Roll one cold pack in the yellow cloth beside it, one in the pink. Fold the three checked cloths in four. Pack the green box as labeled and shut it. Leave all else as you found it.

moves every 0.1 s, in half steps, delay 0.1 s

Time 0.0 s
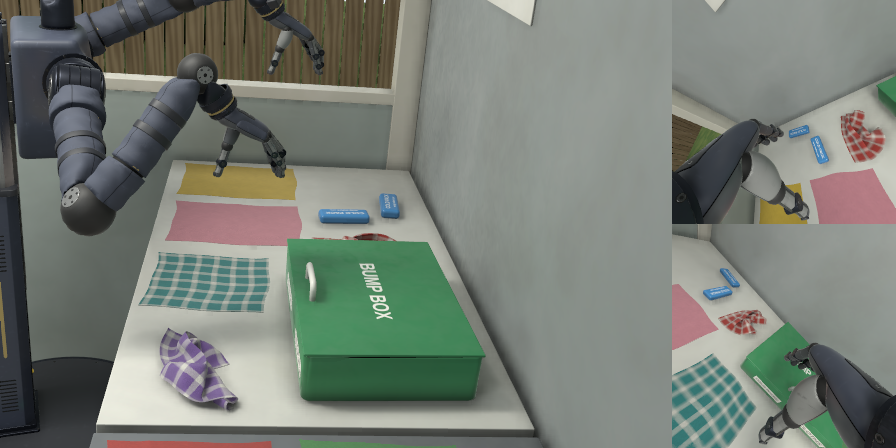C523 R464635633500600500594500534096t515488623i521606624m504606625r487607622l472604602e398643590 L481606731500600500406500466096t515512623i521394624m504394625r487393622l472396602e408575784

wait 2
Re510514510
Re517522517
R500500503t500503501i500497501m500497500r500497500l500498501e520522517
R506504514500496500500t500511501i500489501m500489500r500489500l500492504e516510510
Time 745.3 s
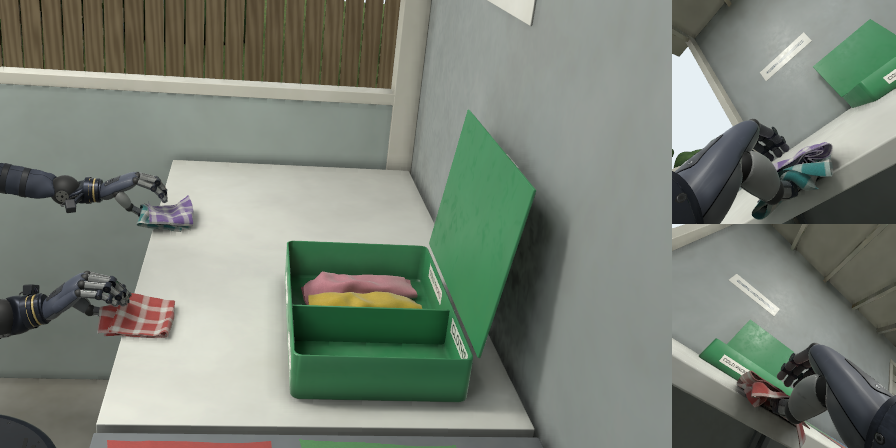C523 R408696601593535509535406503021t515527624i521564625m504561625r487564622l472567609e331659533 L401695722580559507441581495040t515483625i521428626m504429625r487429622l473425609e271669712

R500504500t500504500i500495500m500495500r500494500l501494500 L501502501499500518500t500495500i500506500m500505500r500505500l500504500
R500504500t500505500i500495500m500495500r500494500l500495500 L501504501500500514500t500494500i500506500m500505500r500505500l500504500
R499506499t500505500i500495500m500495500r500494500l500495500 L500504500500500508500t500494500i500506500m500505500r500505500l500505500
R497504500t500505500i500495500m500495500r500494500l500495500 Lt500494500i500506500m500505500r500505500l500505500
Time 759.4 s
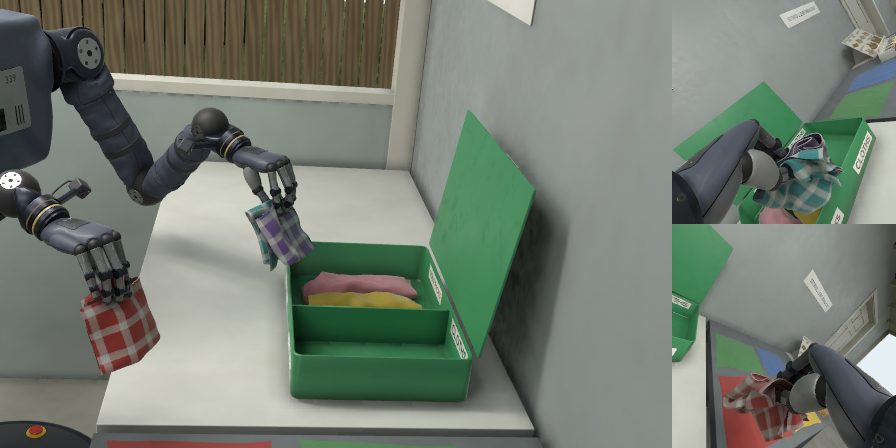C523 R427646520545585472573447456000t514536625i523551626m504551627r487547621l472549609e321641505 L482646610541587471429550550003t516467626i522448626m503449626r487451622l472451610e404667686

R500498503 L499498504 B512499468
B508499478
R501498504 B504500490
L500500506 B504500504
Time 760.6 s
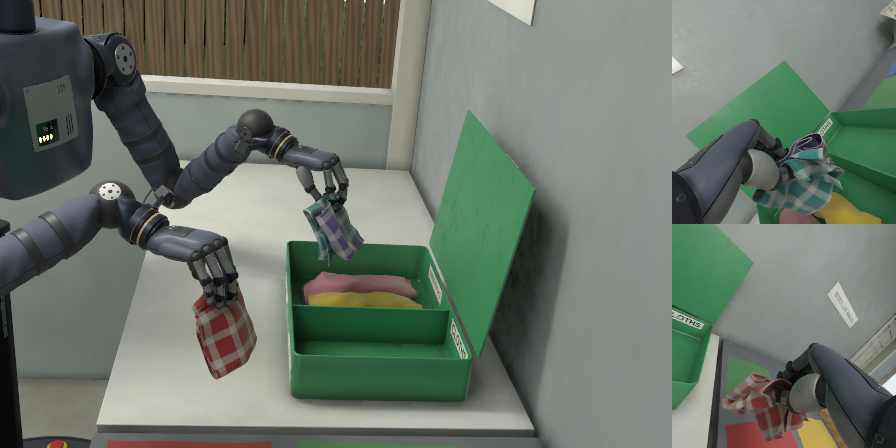C523 R472646527550585481579447470000t514536625i523551626m504551627r487547621l472549609e364641492 L509646626546587479421550536003t516467626i522448626m503449626r487451622l472451610e420667684

B536502557
B528501544
L496498499 B518501529
B508501513
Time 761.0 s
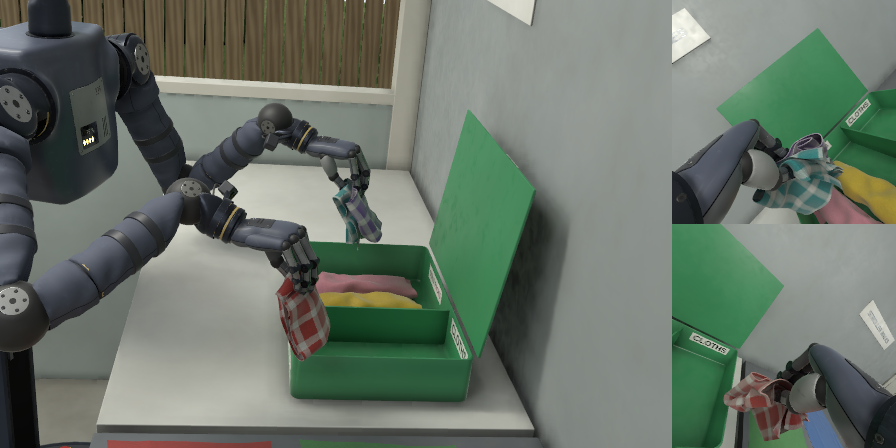C523 R498646543552585489583447483000t515536625i523551626m504551627r487547621l472549609e400641492 L519646646548587487416550523003t516467626i522448626m503449626r487451622l472451610e422667690

R492496497 L493494496
hold
hold
L503502500
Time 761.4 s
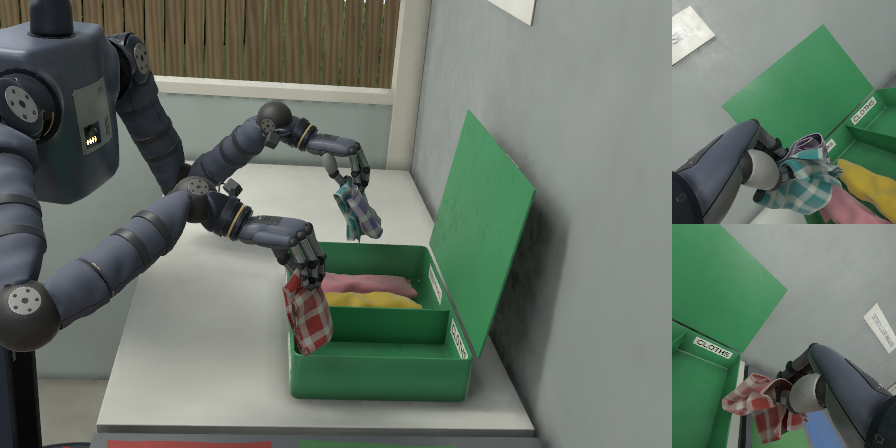C523 R499646544552585490583447484000t515536625i523551626m504551627r487547621l472549609e404641492 L519646647549587487416550522003t516467626i522448626m503449626r487451622l472451610e422667691

hold
hold
hold
B500500500
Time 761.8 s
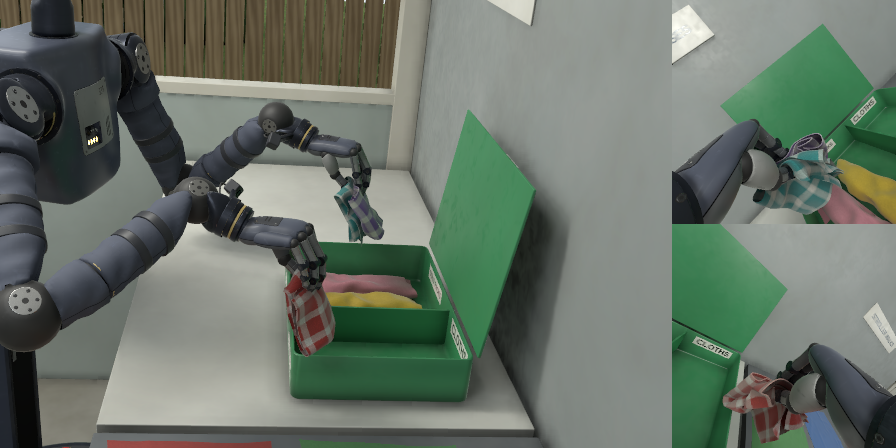C523 R499646544552585490583447484000t515536625i523551626m504551627r487547621l472549609e404641492 L519646647548587487416550523003t516467626i522448626m503449626r487451622l472451610e423667691

hold
hold
hold
hold
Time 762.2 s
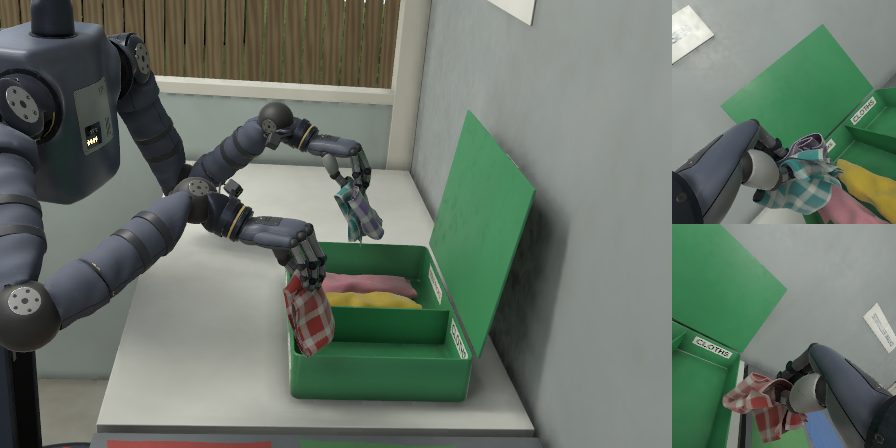C523 R499646544552585490583447484000t515536625i523551626m504551627r487547621l472549609e404641492 L519646647548587487416550523003t516467626i522448626m503449626r487451622l472451610e423667691

hold
hold
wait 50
R510500507500498500500
R520500514500496500500
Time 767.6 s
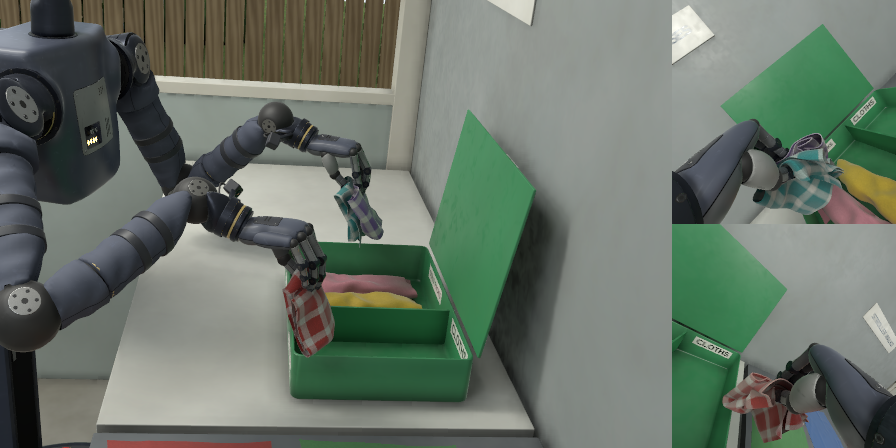C523 R500646544552585490583447484000t515536625i523551626m504551627r487547621l472549609e404641492 L519646647548587487416550523003t516467626i522448626m503449626r487451622l472451610e423667691

R534500525500494500500
R544500532500492500500
R551500537500490500500
R554500540500488500500
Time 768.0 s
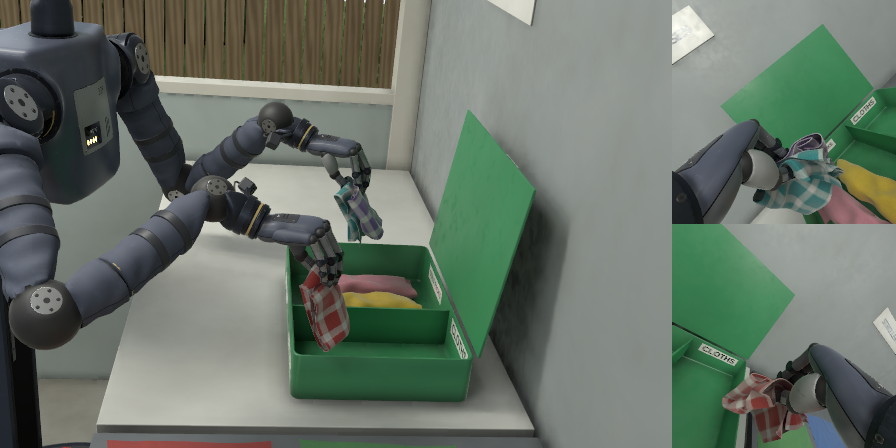C523 R507646549552585492584447488000t515536625i523551626m504551627r487547621l472549609e410642496 L519646647548587487416550523003t516467626i522448626m503449626r487451622l472451610e423667691

R555500538501488499500
R558500535501488499500
R557500534500488500500
R558500535500490500500e544488527
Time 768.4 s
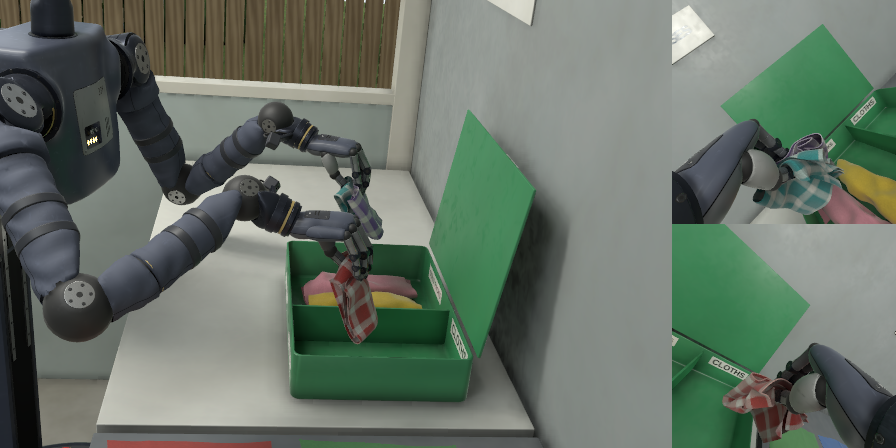C523 R520646558553585497585447495000t515536625i523551626m504551627r487547621l472549609e419643503 L519646647548587487416550523003t516467626i522448626m503449626r487451622l472451610e423667691

R561504535500490500500
R564506535500492500500
R565510537500492500500
R565514537500492500500
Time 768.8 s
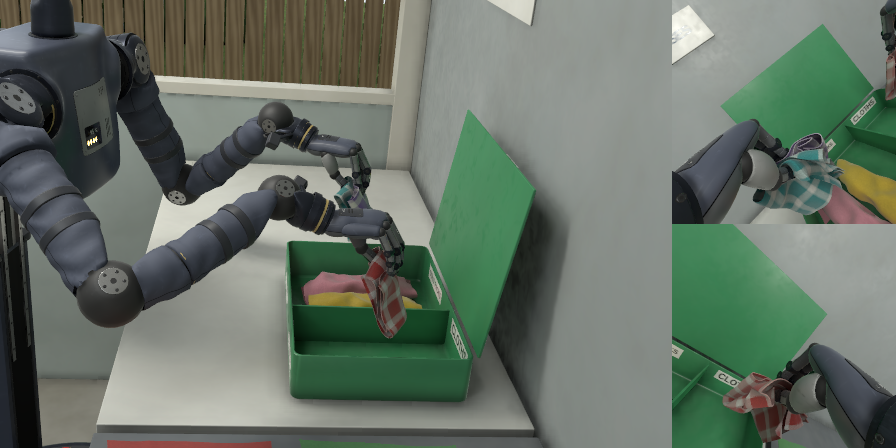C523 R533647565552585500585448501000t515536625i523551626m504551627r487547621l472549609e428641510 L519646647548587487416550523003t516467626i522448626m503449626r487451622l472451610e423667691

R564518532500494500500
R561520527500494500500
R554522520501494501500
R547522513501494501500
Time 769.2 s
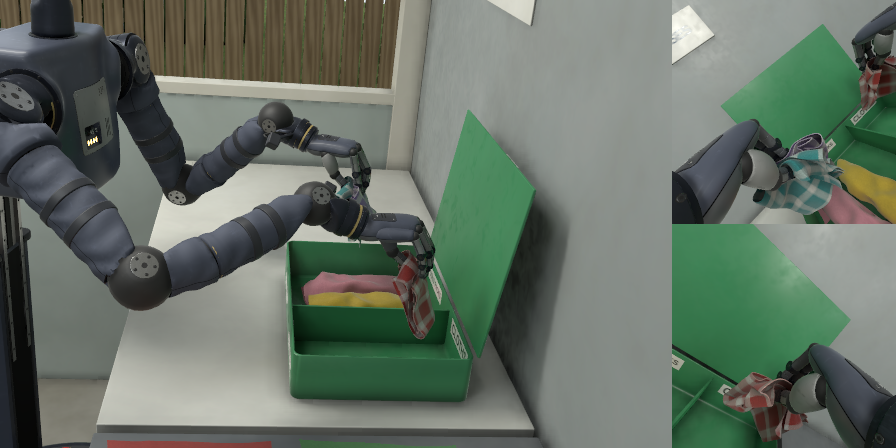C523 R546651572552586503585448506000t515536625i523551626m504551627r487547621l472549609e437639520 L519646647548587487416550522003t516467626i522448626m503449626r487451622l472451610e423667691

R538528507
R534532503
R530538501500500500500e513496524
R527542501
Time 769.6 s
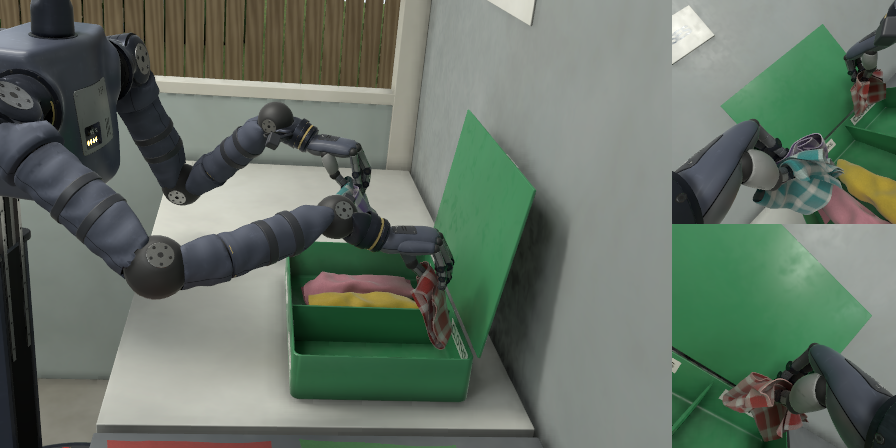C523 R555658574551586504586449507000t515536625i523551626m504551627r487547621l472549609e441637526 L519646647548587487416550523003t516467626i522448626m503449626r487451622l472451610e423667691

R518542501500500500500
R513540501
R506536500
R503534500
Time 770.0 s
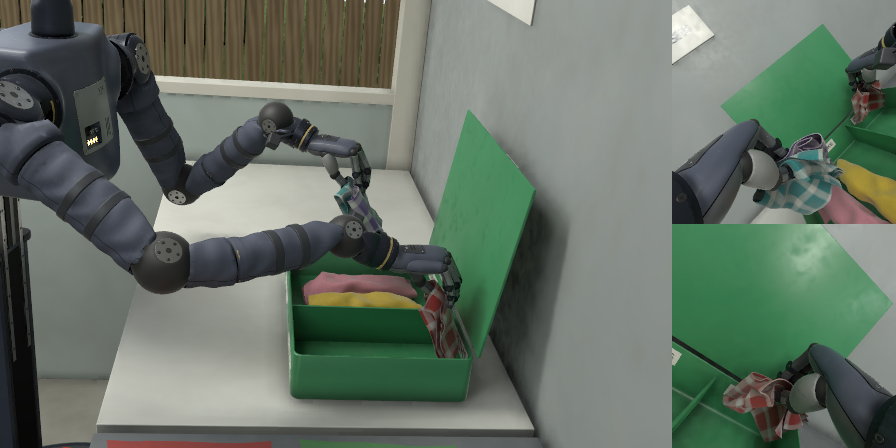C523 R559667574550586504586449507000t515536625i523551626m504551627r487547621l472549609e443637531 L519646647548587487416550523003t516467626i522448626m503449626r487451622l472451610e423667691

R501530499
R501524499
R500520500
R499514501
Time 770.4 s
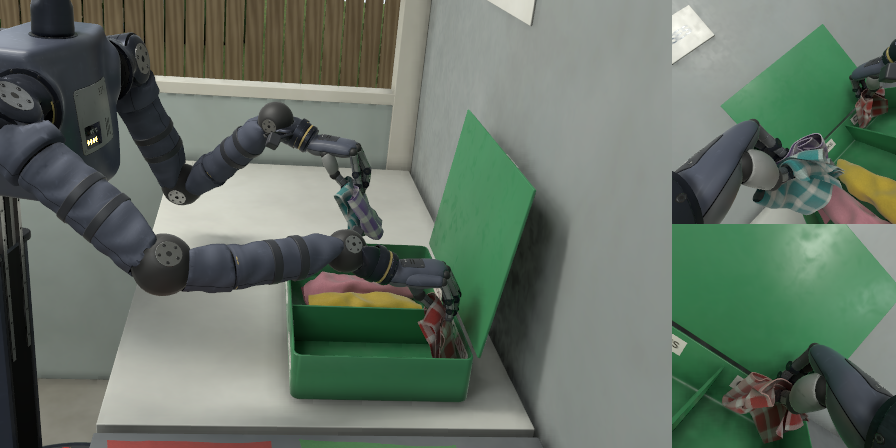C523 R559673574551586504586449508000t515536625i523551626m504551627r487547621l472549609e442639533 L519646647548587487416550523003t516467626i522448626m503449626r487451622l472451610e423667691

R499506501
hold
R500500500500500503500
hold
